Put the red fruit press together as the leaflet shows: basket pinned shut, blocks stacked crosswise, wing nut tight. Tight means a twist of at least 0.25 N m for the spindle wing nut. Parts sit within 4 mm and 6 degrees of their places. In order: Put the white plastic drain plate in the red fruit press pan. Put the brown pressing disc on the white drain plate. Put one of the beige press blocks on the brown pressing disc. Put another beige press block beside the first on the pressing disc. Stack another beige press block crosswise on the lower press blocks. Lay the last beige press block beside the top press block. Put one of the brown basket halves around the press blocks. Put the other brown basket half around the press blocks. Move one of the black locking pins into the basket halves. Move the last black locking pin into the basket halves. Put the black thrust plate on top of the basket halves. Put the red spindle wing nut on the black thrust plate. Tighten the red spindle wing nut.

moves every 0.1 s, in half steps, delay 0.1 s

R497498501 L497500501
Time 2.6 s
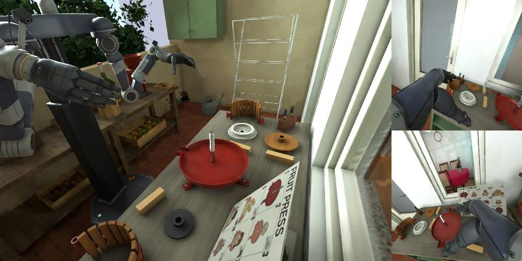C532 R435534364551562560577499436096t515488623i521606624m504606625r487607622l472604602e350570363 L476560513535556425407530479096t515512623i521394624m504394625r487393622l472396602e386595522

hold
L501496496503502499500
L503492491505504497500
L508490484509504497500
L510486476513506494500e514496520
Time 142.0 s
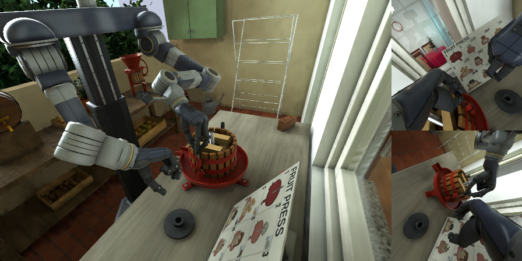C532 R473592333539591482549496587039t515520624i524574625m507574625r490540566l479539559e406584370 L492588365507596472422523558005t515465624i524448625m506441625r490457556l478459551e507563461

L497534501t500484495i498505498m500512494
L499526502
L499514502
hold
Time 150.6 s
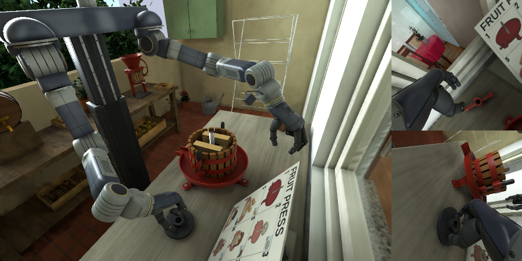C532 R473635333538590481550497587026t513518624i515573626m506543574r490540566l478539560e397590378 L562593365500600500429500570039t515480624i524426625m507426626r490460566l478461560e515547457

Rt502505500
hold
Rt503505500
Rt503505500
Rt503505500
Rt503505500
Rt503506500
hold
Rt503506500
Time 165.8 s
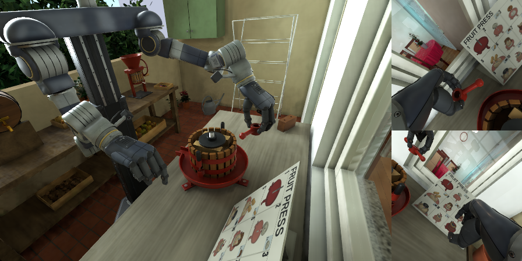C532 R466585329530592477586463464024t515519624i515574625m506543574r490540566l478539560e387595393 L538577374501600500433500575026t515475624i524434625m507433626r490457556l478458551e517547469

L397494537500508500500e493518527
L401502536500508500500e492520525
L406508534501508503500t503478493e492520518
L423508527501508503500
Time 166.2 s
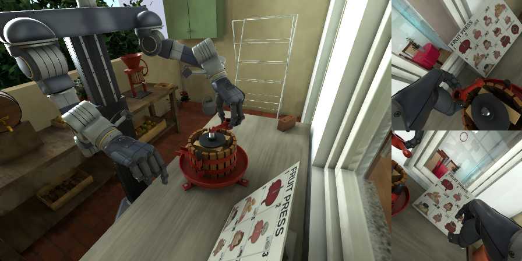C532 R466585329530592477586463464024t515519624i515574625m506543574r490540566l478539560e387595393 L515577383500600500438500579026t515475624i524434625m507433626r490457556l478458551e515552477

L442508521502506501500
L462504513
L477502507499502502500
L488500504
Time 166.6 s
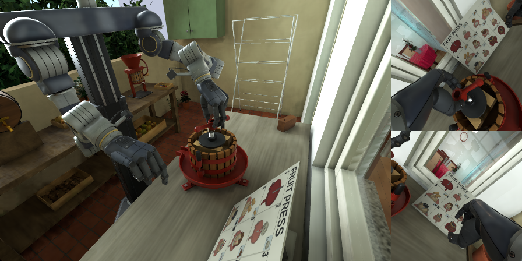C532 R466585329530592477586463464024t515519624i515574625m506543574r490540566l478539560e387595393 L506578386500600501440500580026t515475624i524434625m507433626r490457556l478458551e514554478

hold
hold
hold
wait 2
L496508501504500493500
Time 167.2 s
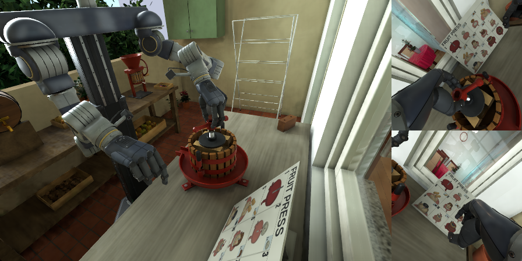C532 R466585329530592477586463464024t515519624i515574625m506543574r490540566l478539560e387595393 L506579387500600500441500581026t515475624i524434625m507433626r490457556l478458551e514554478

L494520500506500489500
L494522500503500491500t502478494m499514494
L496516501
L497512501
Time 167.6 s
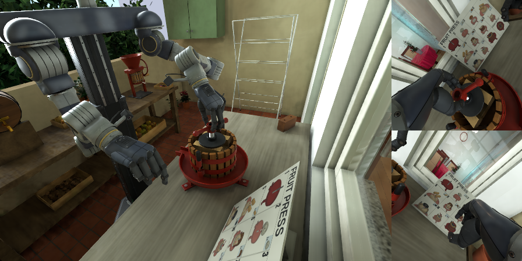C532 R466585329530592477586463464024t515519624i515574625m506543574r490540566l478539560e387595393 L505583387506600503441501581026t515475624i524434625m506433626r490457556l478458551e513556477

L499508502
L499504502
L497500501
hold
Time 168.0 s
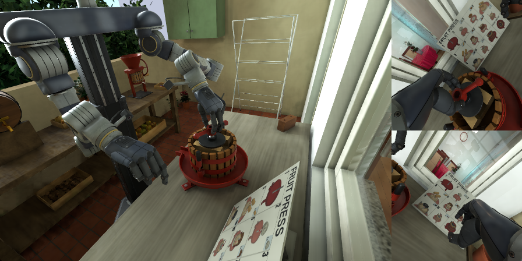C532 R466585329530592476586463464024t515519624i515574625m506543574r490540566l478539560e387595393 L505584387506600503441501581026t515475624i524434625m506434625r490457556l478458551e513556478

hold
L497500501500514500500e504494514
L497500501500532500500
L497500503501552498500
L497500503500568500500
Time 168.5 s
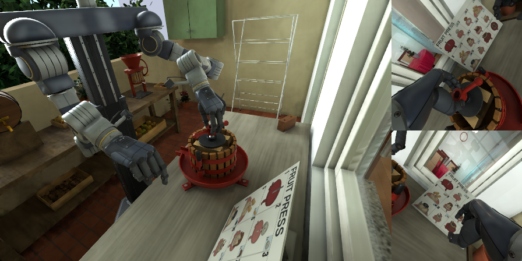C532 R466585329530592477586463464024t515519624i515574625m506543574r490540566l478539560e388595393 L505584387506600503450501587026t516475624i524434625m506434625r490457556l478458551e513555480

L497500503500580500500e503480541
L499500504498588499500
L499502502498590499500
L499502502499592502500
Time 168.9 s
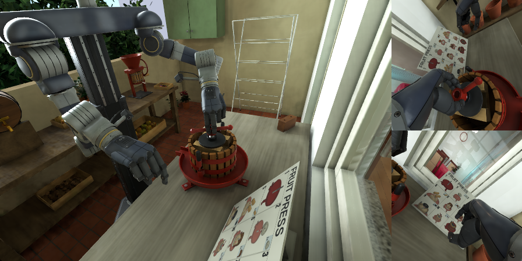C532 R466585329530592476586463464024t515519624i515574625m506543574r490540566l478539560e387595393 L505584387507600499506500600026t516475624i524434625m506434625r490457556l478458551e514551488

L499500502499588502500
L500500500500582500500
L498500499498566499500
L497500501498548499500t499478493e508488465
